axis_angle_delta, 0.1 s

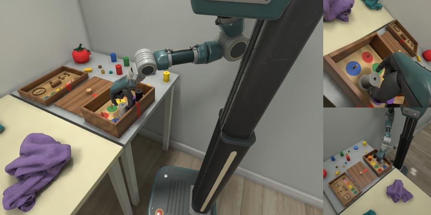R 334 -87 74, -1 1 -100, 100 -1 -1, 27, tips 15 18 124, 15 75 125, 7 45 70, -10 41 62, -21 40 56. Base. Camera 86 416 550, 12 -73 -67, -98 -18 3

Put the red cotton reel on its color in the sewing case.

position: 0.9 -2.2 2.2; rotation: 0.02 0.00 -1.00 2.0; gripper: 2.9; thumb: 0.0 -0.2 0.0; index: 0.0 0.2 0.0; middle: 0.0 -0.1 0.4; ring: 0.0 0.0 0.2; little: 0.0 0.0 0.2
base: 0.0 0.0 0.0
